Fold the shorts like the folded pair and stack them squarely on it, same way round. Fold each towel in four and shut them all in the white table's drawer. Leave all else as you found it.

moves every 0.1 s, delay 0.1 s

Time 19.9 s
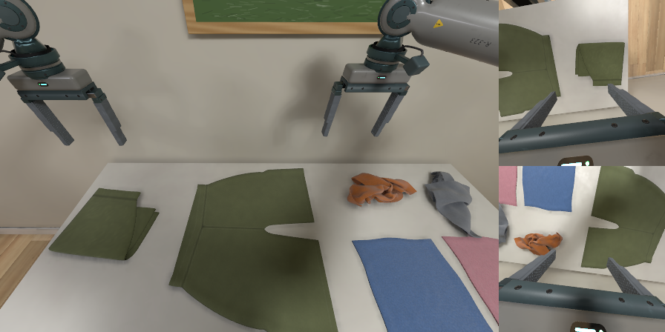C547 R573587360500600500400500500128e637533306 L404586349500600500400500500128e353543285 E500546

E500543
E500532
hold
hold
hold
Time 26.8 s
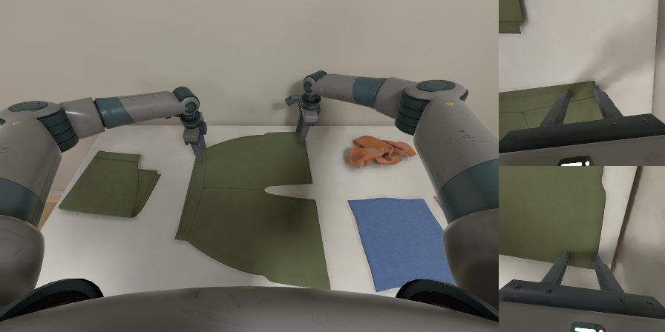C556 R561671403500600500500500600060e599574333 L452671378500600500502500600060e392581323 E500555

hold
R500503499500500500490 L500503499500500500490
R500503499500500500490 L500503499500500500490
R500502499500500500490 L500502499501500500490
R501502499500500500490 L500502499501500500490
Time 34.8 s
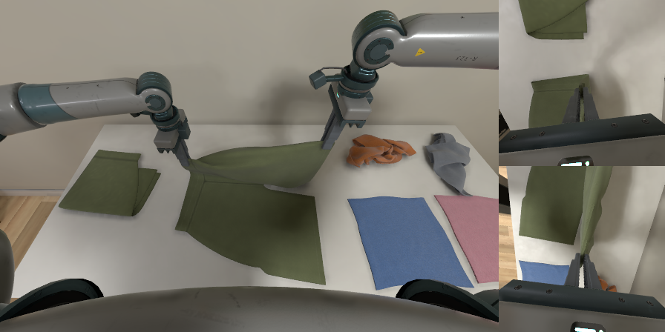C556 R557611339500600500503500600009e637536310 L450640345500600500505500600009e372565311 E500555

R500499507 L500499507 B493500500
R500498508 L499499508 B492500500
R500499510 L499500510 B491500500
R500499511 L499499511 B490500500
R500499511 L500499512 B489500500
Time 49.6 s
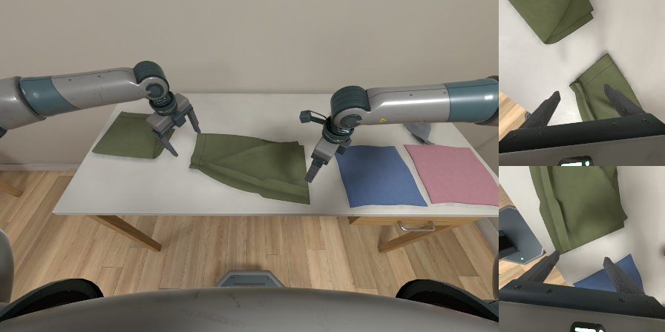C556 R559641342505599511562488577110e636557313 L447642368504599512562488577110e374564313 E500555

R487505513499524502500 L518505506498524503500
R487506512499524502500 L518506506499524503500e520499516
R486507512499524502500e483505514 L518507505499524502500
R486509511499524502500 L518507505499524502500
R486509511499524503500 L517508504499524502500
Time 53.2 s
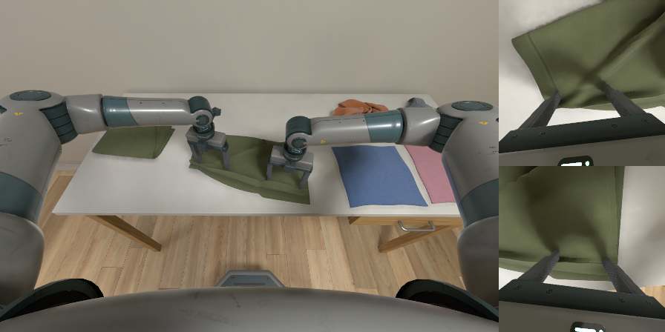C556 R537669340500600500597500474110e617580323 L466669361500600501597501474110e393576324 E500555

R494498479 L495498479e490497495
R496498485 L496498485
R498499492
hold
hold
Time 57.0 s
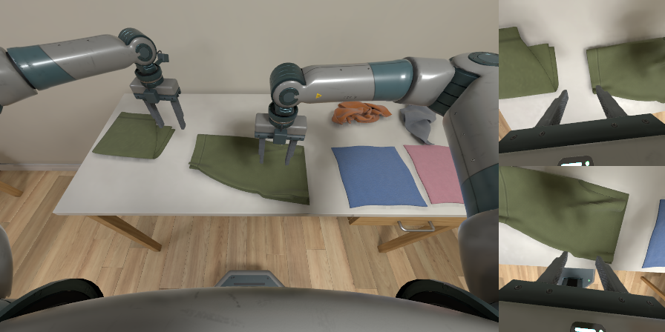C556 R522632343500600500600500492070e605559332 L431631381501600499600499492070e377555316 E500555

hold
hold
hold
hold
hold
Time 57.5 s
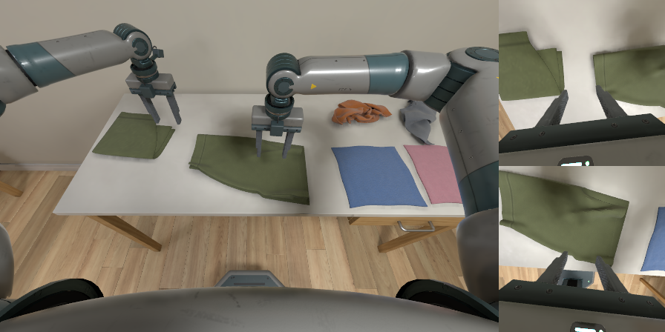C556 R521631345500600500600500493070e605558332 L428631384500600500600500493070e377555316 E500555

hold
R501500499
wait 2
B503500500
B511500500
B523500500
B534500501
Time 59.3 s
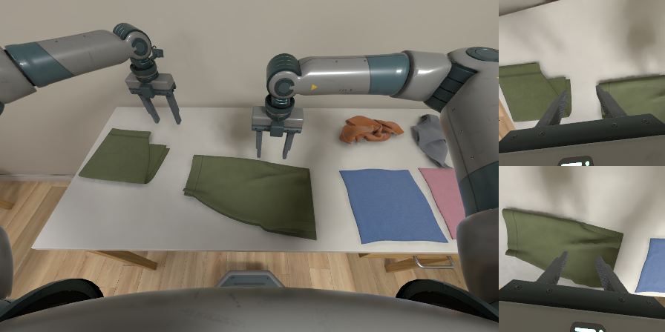C556 R521631345500600500600500493070e605558332 L429631383500600500600500493070e377555316 E500555

hold
hold
hold
hold
hold
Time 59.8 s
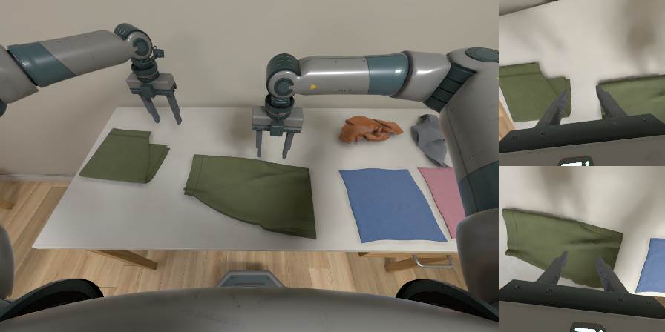C556 R521631345500600500600500493070e605558332 L429631384500600500600500493070e377555316 E500555

hold
hold
hold
R483500500500500500490 L489498493
R466500500 L477497487
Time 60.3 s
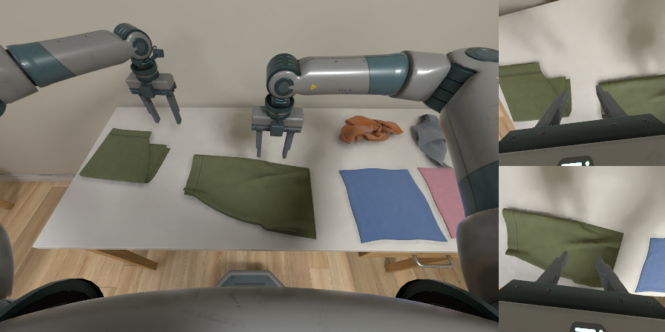C556 R521631345500600500600500493070e604559332 L429631384500600500600500493070e377555316 E500555

R451501500 L466497481
R446503501 L463498480
R446505501 L463498479
R447507502 L465497480
R449509501 L465497480
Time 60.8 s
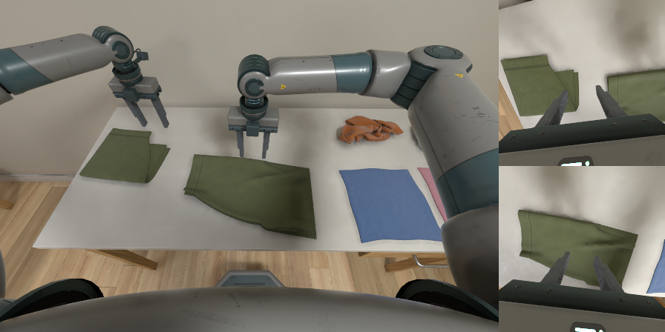C556 R502633346501600499600499493060e584561338 L416631377501600500600499493070e366555306 E500555

R449512501 L465496480e478498476
R449514501 L465497480e480498476
R449516502 L464497480e481497476
R451519502 L464497480
R452521502 L464497480
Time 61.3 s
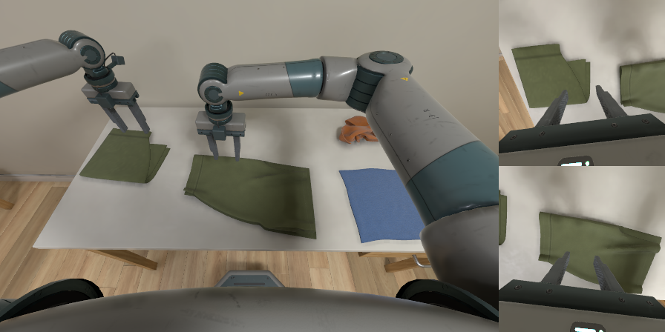C556 R481639347501600499600499493060e563565340 L401630369501600500600499493070e357555294 E500555

R454525502 L465496480
R457528502 L465497480
R462534502 L465497480
R467540501 L465497480
R473544501 L465497480
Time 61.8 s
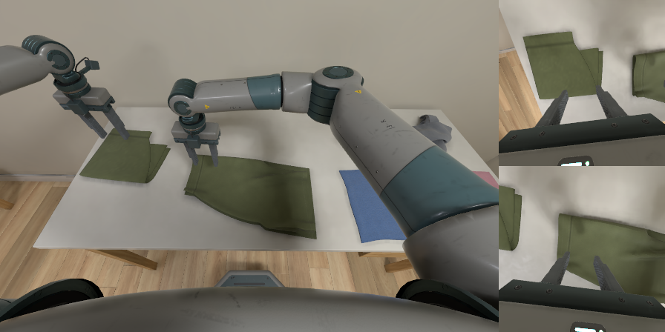C556 R462650348501600499600499493060e545573337 L386629362501600500600499493070e350555283 E500555

R479544501501499501500 L467497481
R486532500 L476497486
hold
hold
hold
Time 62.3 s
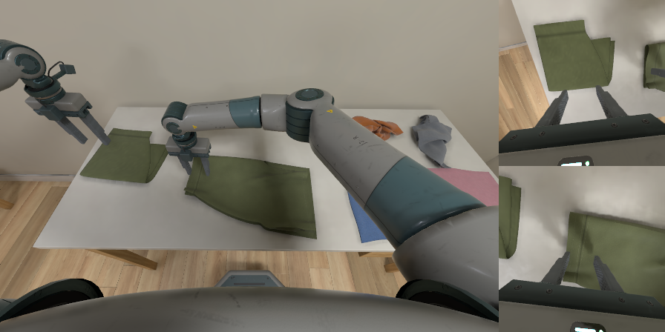C556 R455664349500600500600500494060e538581334 L375629356501600500600499493070e347555276 E500555

hold
L501499499
hold
R501498499
hold
hold
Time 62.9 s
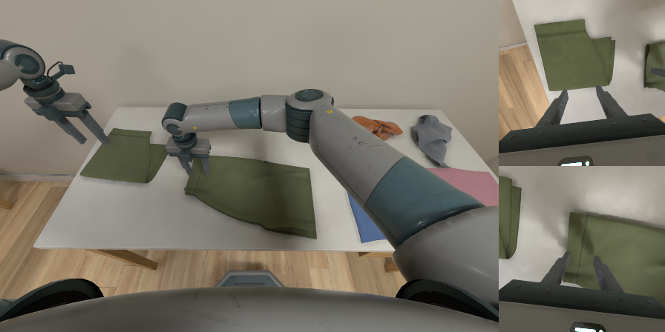C556 R455664349500600500600500494060e538580334 L375629356500600500600500493070e347555276 E500555

R503509499
R503517499
R504518499
hold
hold
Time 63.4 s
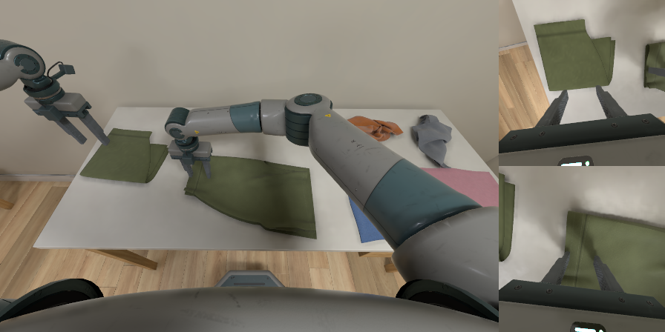C556 R456669349500600500600500494060e538583333 L375629356500600500600500493070e347555276 E500555

hold
R501499499
hold
R501500499
R501501499
R501502499
R501503499
R501503499
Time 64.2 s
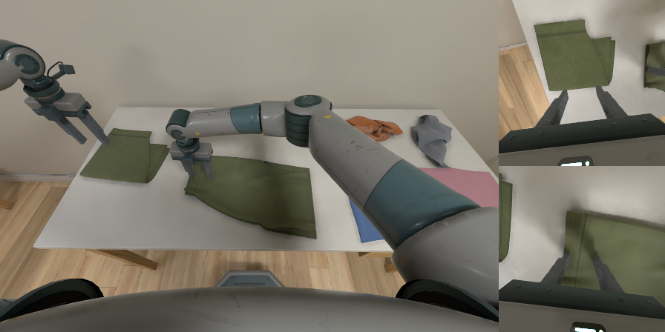C556 R456670349500600500600500494060e538584333 L375629356500600500600500493070e347555276 E500555

R501503499
R501503499
hold
hold
R501501499
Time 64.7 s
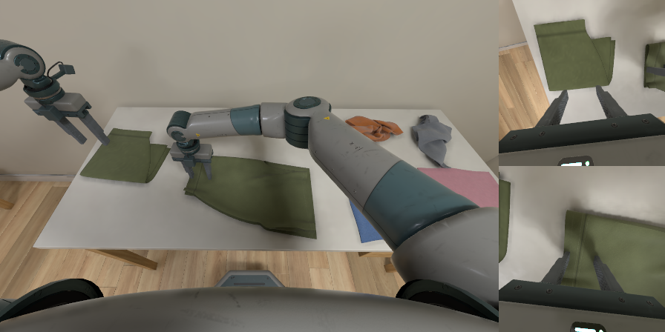C556 R456671349500600500600500494060e538585333 L375629356500600500600500493070e347555276 E500555

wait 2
R501501499500500500490
R501502499500500500490
R501502499500500500490
R502502499500500500490
R502502499500501499490
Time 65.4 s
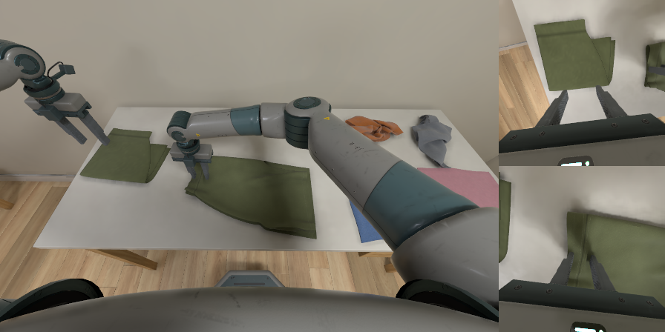C556 R456671349499600500600501494040e538585333 L375629356500600500600500493070e347555276 E500555

R502502499500501499490
R502502499500500499490
R502502499500500500490
R502502499500500500490
R502503499500500500490
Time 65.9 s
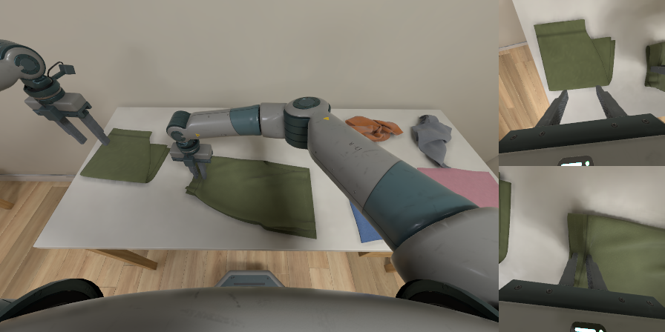C556 R456671349500600500600500493014e538585333 L375629356500600500600500493070e347555276 E500555

R502503498500500500493
R501502498500500500493
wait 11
R502503498
hold
hold
R501502498
hold
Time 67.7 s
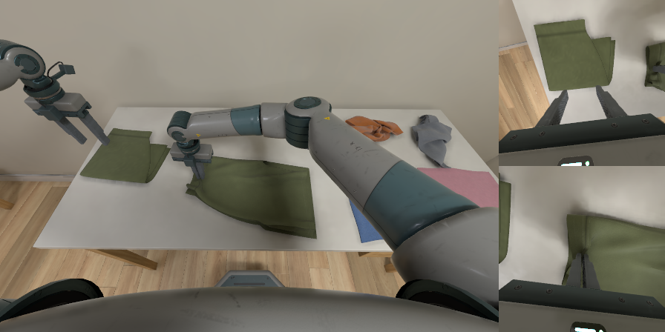C556 R456671349499600500600501493005e538585333 L375629356500600500600500493070e347555276 E500555

hold
hold
hold
R502503498
hold
R502502498
hold
hold
R501503498
hold
R501502498
hold
hold
hold
hold
hold
hold
R501503498
hold
R502502498
hold
hold
hold
hold
R501503498
hold
R501502498
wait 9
R501500499500500500540
R501501498500500500540
R501501498500500499540
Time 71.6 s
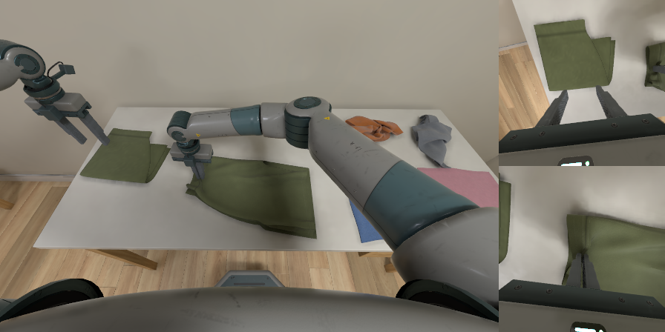C556 R456671349500600500600501493020e538585333 L375629356500600500600500493070e347555276 E500555

R501501498500500500525
hold
hold
hold
hold
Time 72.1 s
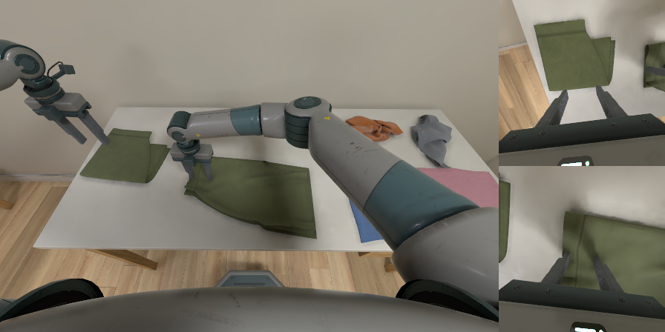C556 R456671349500600500600500493060e538585333 L375629356500600500600500493070e347555276 E500555

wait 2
R500495499499500498500
R500490498499500496500
R496487499499500494500
R493488499500500493500
R489491499500499493500
R487494498500500494500
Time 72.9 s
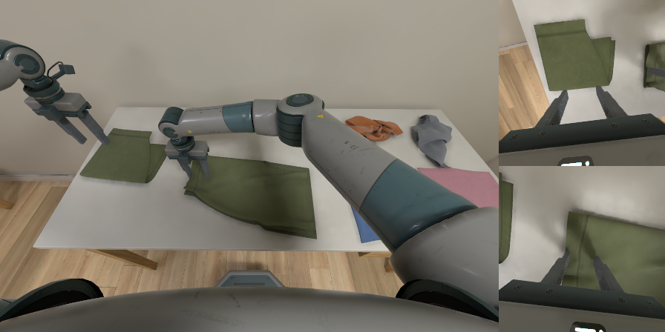C556 R454668349507600499600493493060e531582331 L375629356500600500600500493070e347555276 E500555

R487497498500500494500
R488499499500500494500
R493505499500500494500
R498509499500500494500
R501509499
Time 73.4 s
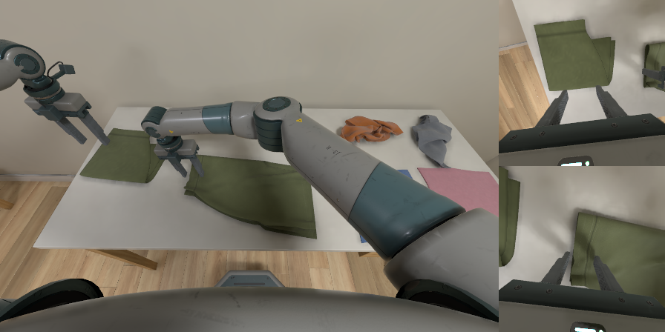C556 R450669349516599498599484493060e519582327 L375629356500600500600500493070e347555276 E500555

R502505499500500498500
hold
hold
hold
R501499499500500500510
hold
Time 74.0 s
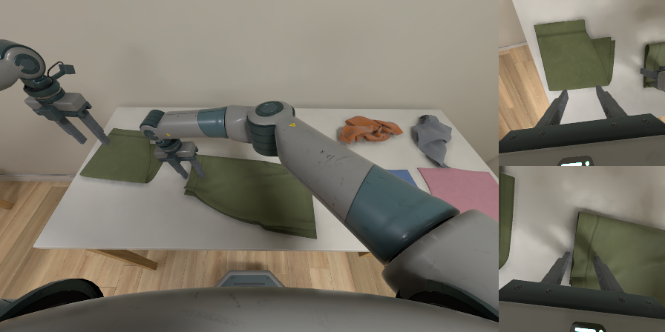C556 R450670349518598498598482493063e517582325 L375629356500600500600500493070e347555276 E500555

hold
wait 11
R501500498
R501501498
R501502498
hold
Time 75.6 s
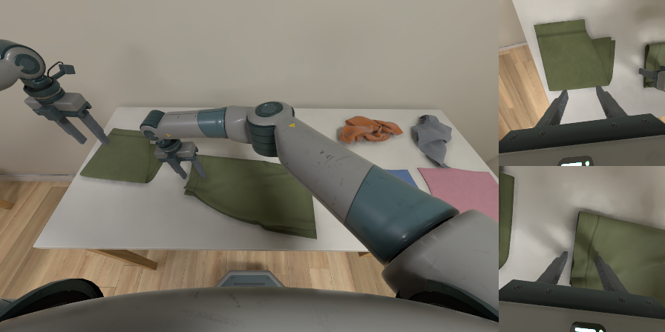C556 R450671349518598498598482493070e517583325 L375629356500600500600500493070e347555276 E500555

R502501499
hold
hold
hold
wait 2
R506501499500500497482
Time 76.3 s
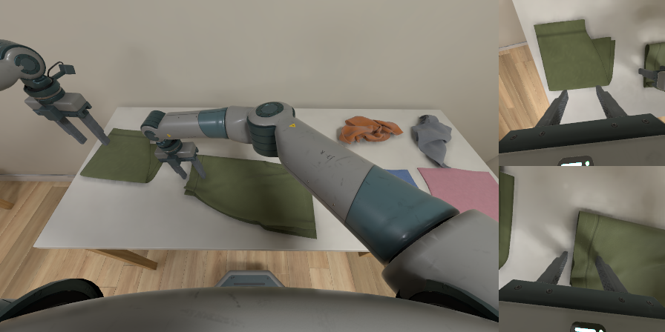C556 R450671349517598498598483493070e517583326 L375629356500600500600500493070e347555276 E500555

R510501498500500495500
R510501498
R508500498
hold
hold
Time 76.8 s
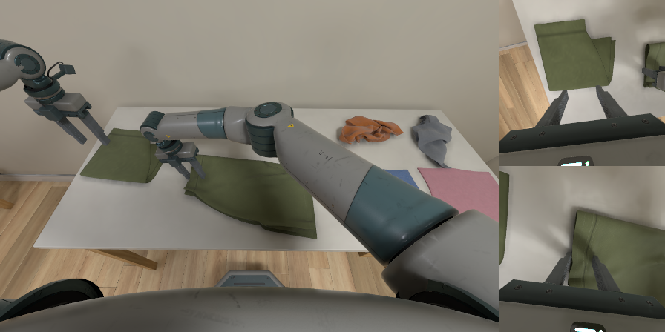C556 R452671349521598499598479493052e517583325 L375629356500600500600499493070e347555276 E500555

hold
hold
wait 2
R505500499500500497490e491511493
R507501499499500495490e490520488
R507501498499500495490e490520488
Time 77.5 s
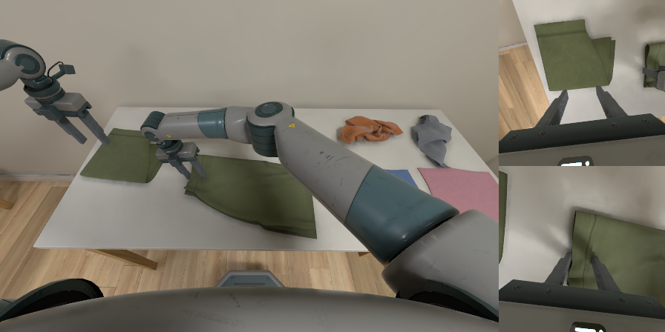C556 R452671349522598499597478494042e517585324 L375629356500600500600500493070e347555276 E500555

R505500498
hold
hold
hold
hold
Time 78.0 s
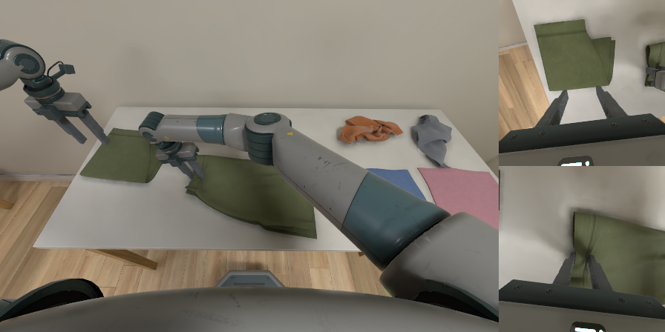C556 R453671349525597498597475494035e516588323 L375629356500600500600500493070e347555276 E500555

hold
R502500499500500500490e496507495
R503500499500500499490e496513492
R503500499500500499490
R503500499500500499490
R502500499501500500490
R501500499501500500492
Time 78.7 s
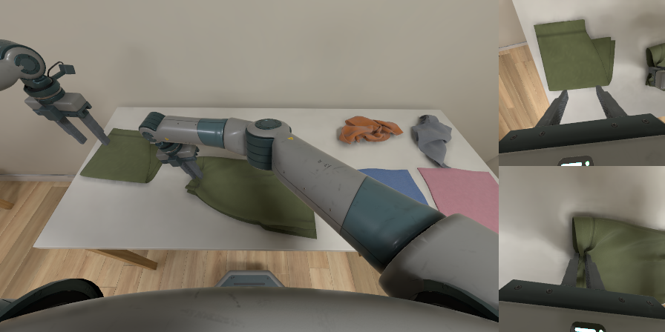C556 R454671349526596497596474494015e515591321 L375629356500600500600500493070e347555276 E500555

R501500499500500500493
hold
hold
hold
R501502499
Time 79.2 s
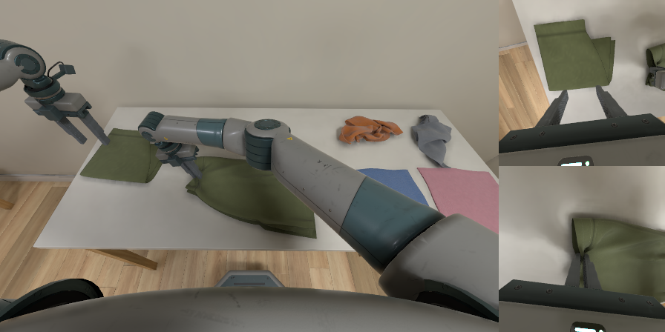C556 R454671349527596497596473494008e515591321 L375629356500600500600500493070e347555276 E500555

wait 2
R506495499501500503500
R512487499501500505500
R517480498501500506500
R519477498501500506500
R519475497501500506500
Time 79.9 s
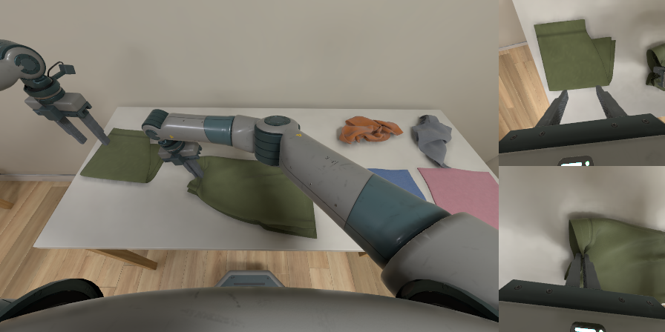C556 R457667348522597498597478494007e526590327 L375629356500600500600499493070e347555276 E500555

R518475497501500506500
R518476497501500506500
R517478498500500505500
R513484498
R507490499
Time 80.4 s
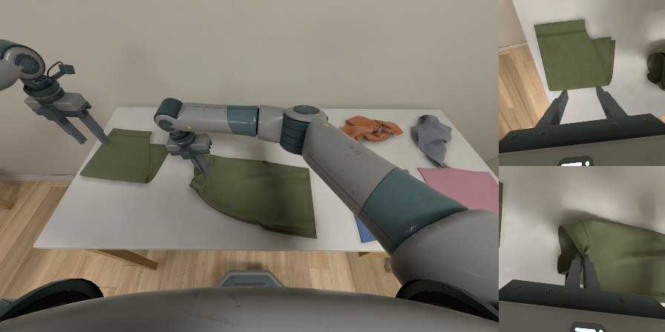C556 R464658348514599500599486494007e539588332 L375629356500600500600500493070e347555276 E500555

hold
hold
hold
hold
hold
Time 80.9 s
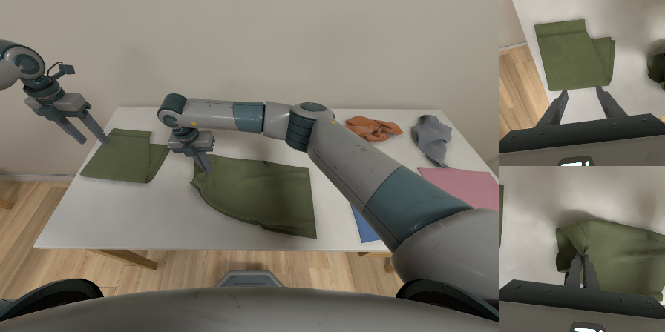C556 R465656348514599499599486494007e539588332 L375629356500600500600500493070e347555276 E500555

hold
R502499499
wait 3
R494503499500500501500
R488507500500500502500
R482511500501500503500
R481512501501500503500
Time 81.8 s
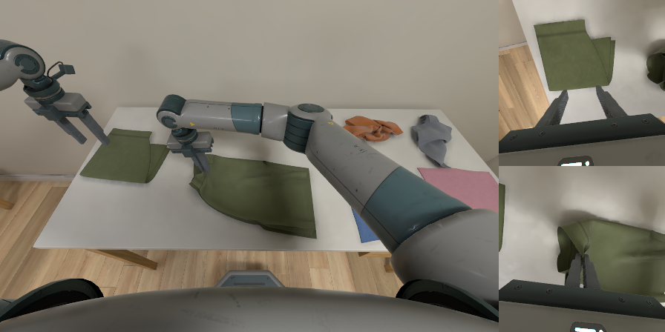C556 R462658348512599499599488494007e537589331 L375629356500600500600500493070e347555276 E500555

R482513501501500503500
R483514500
R484515500500500503500
R485516500500500503500
R486517500
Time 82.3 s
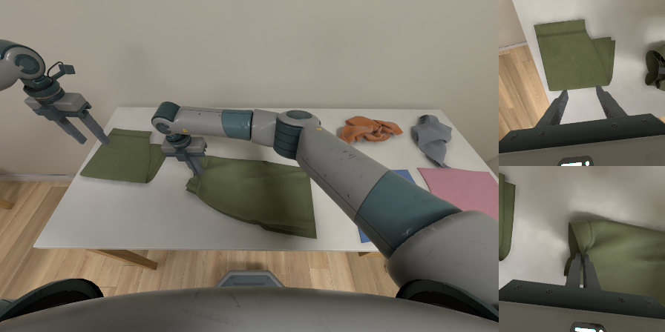C556 R454665349509600499599491494007e531591328 L375629356500600500600500493070e347555276 E500555

R488516500501500503500
R491512499
hold
hold
hold
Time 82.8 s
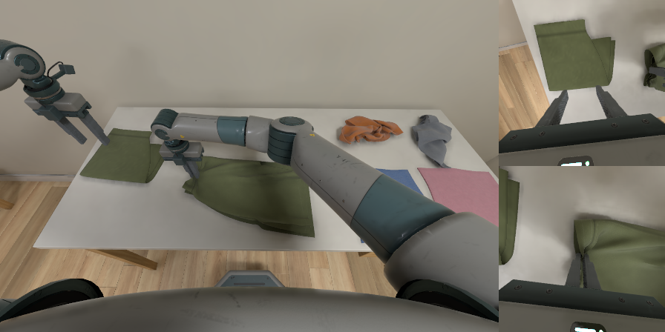C556 R451669349507600500600493494007e528594327 L375629356500600500600500493070e347555276 E500555

hold
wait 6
R501499500500500501540
R501499500500500500540
R501499499500500500534
hold
